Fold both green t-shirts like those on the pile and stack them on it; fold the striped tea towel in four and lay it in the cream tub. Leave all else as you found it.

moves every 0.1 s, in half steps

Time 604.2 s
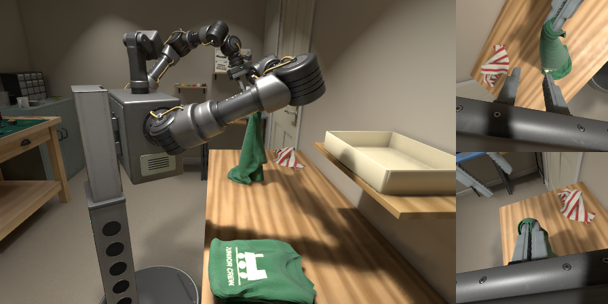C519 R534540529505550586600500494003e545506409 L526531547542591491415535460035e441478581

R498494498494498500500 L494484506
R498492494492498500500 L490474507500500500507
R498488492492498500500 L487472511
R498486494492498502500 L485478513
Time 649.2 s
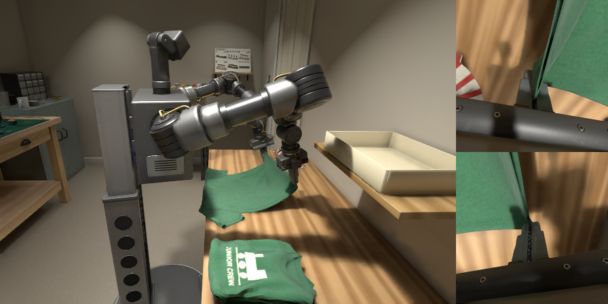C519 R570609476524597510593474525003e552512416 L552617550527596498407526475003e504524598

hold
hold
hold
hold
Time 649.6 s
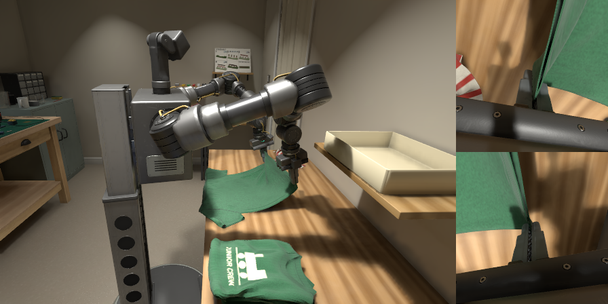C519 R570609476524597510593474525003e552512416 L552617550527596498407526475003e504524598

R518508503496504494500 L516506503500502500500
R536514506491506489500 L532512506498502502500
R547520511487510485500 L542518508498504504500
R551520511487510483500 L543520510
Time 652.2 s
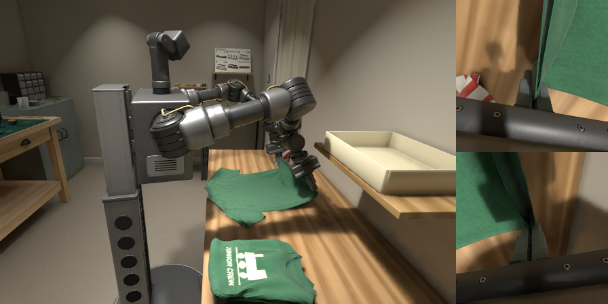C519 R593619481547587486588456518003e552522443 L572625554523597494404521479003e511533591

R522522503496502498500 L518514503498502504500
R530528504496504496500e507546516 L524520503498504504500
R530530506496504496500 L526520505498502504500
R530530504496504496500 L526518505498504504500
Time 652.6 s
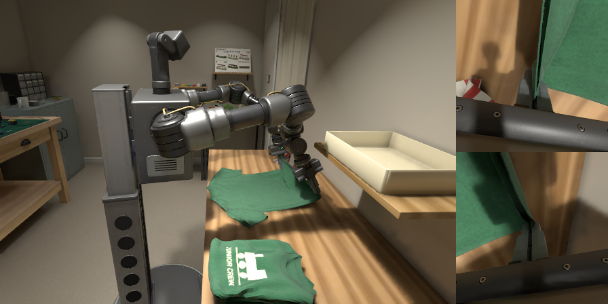C519 R598623481548586483588455517003e553529445 L576628555520598492404518481003e513536588

R530530504496504498500 L524518503
R530530504496504498500 L524518505496502502500
R530530506496504496500e499544520 L524520503496502504500
R530528506496504496500e499548516 L526520505
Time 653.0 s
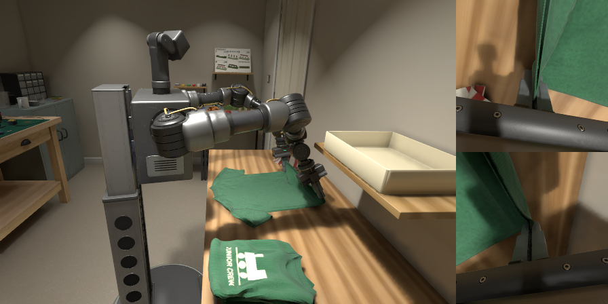C519 R603628482548585479587454516003e553536450 L580631555518598490403516482003e516539584

R528528504 L524518503498502504500
R520518501498502498500 L516510503
R508508500
hold
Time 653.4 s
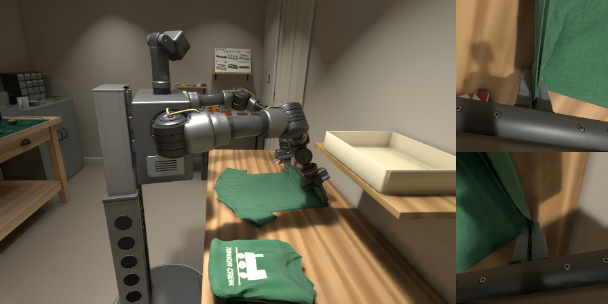C519 R607633483549584477587453516003e552542452 L584635556516598489403514482003e517542580

hold
hold
hold
hold
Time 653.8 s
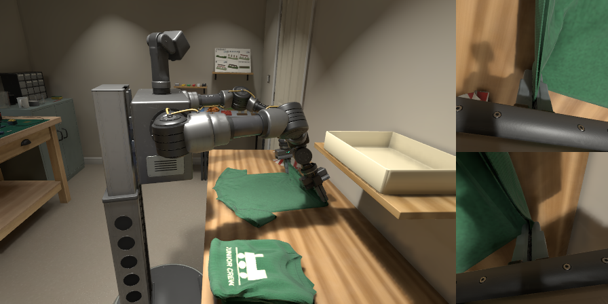C519 R607633483549584477587453516003e552542452 L584634556516598489403514482003e517542580

R500500498 L500500500500502500500
hold
hold
hold
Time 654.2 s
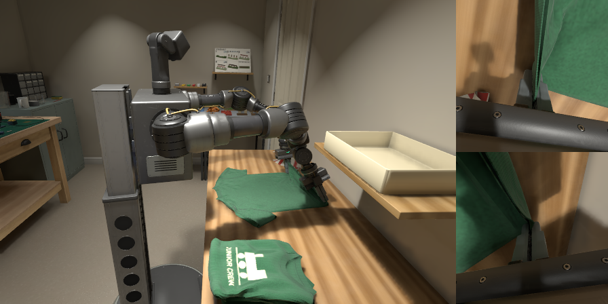C519 R607633483549584477587453516003e552542452 L584635556516598489402514483003e517542580

R506498502500500500511 L506500500500500500512
R512494507500500500525 L512498503500500500528
R516492509 L518498503
R514490509500500500524 L520498503500500500531
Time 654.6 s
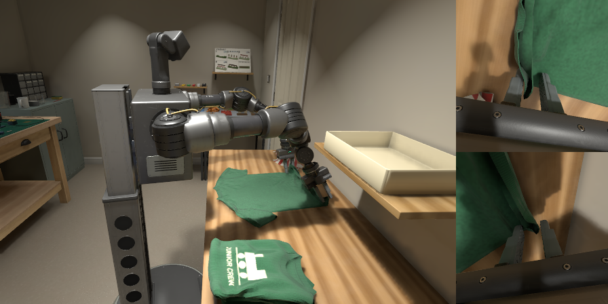C519 R609632484549584477587453516033e552542453 L586634556516598489402514483031e518543578

R512490509 L520498503
R511488511 L520498503500498498503
R511488511 L520498503
R509488511 L520498503500500496500
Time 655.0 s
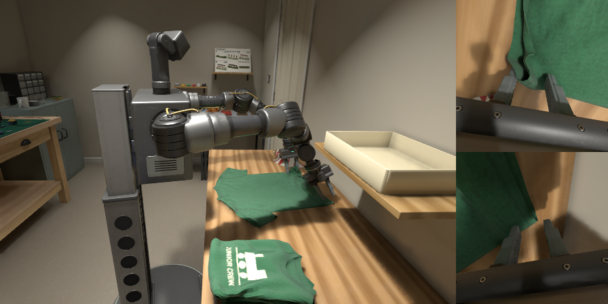C519 R611630485549584477587453516036e551542456 L590634557517598489403514482041e520544574

R507488510 L522498505500500494500
R507486510500500500503 L522498505502500494503
R505484510 L522496503502500494500
R505482510500500500504 L520496501
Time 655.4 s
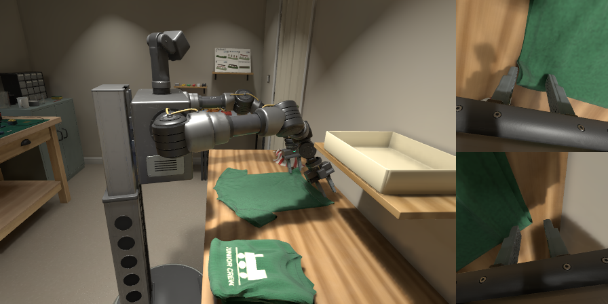C519 R613627487549584477587453516036e550541458 L594634558520597490403518483044e520545572

R506482508 L520496503500500496500
R503484510 L518498503500500496500
R502490506 L514498503500500496500
R500496504
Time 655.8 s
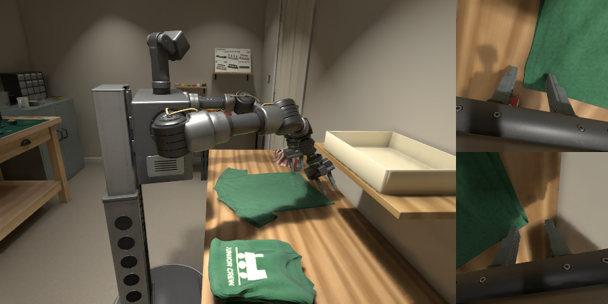C519 R613625489549584477587453516040e549540459 L597633558522597490404520483044e521546569

hold
hold
hold
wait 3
R499486514504514498503 L486480505500486498500
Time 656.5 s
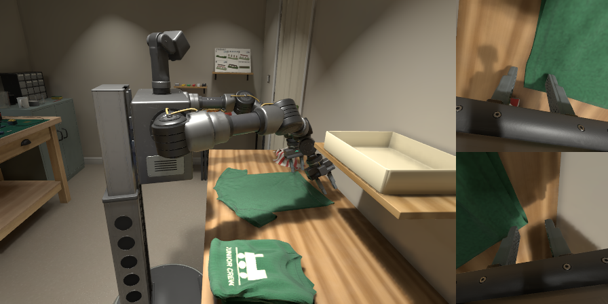C519 R614625489549584477587453516040e549540460 L597633558522597490404520483044e521546569

R496474528508526496505 L471460510502472496500
R494468538510534495500 L461448514502462494500
R490472537510534493500 L457454512500462494500
R494482536518530493500 L454464507500464498500
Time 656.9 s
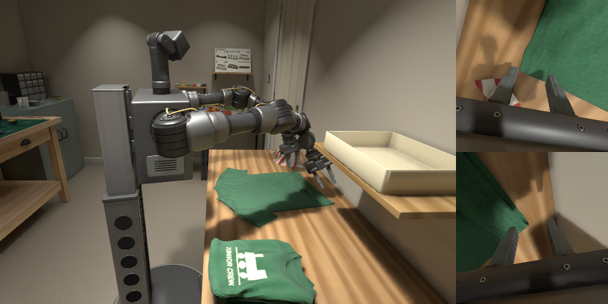C519 R613620495547584473587450496045e544542469 L591626560527596496410524464044e517538581

R496490534524526493500 L452472503498470504500
R496496530531524492500 L446480503498474508500
R494496532531524492500 L442480503496476508500
R492494532531522490500 L438482502496476508500
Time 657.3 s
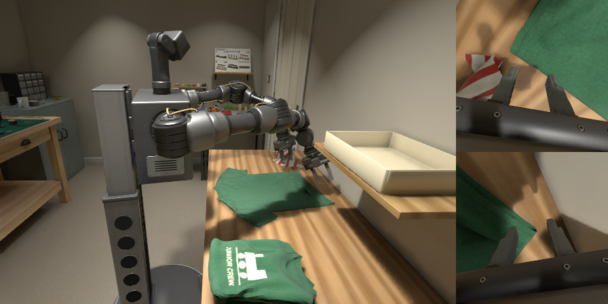C519 R612619501547586480582449473045e545542468 L582621561525597499418521447044e513534588

R490494533533522490500 L436482502496476508500
R490494530533522490500 L436486502496476508500
R492496528533522492500 L436488500496476508500
R492496528533522492500 L434490498495474510500
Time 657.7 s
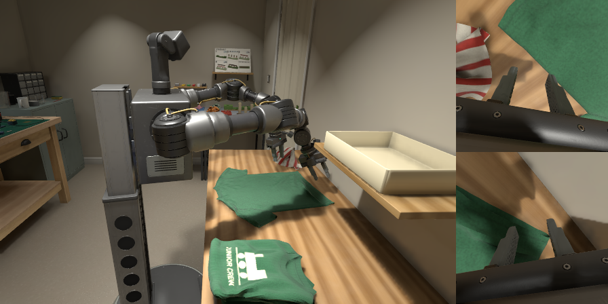C519 R610618507551586491573452452045e548540463 L570618561521598500426516434044e508532595

R490498530533522492500 L434492500497474510500
R490498531533522492500 L434494498498474508500e483486521
R492498530531522492500 L438496497496476508500e481480521
R492500530528524494500 L440498497496474508500e483476515
